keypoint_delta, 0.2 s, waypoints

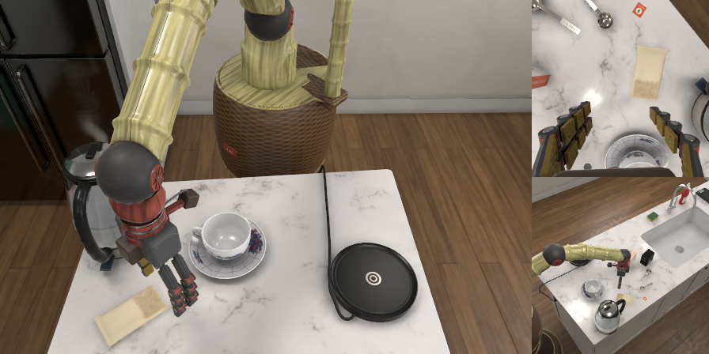R -176 666 395, 0 100 0, -75 0 66, 92. Camera 788, 0 71 71, 100 0 0

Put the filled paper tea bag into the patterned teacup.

R422518508485499487510499511
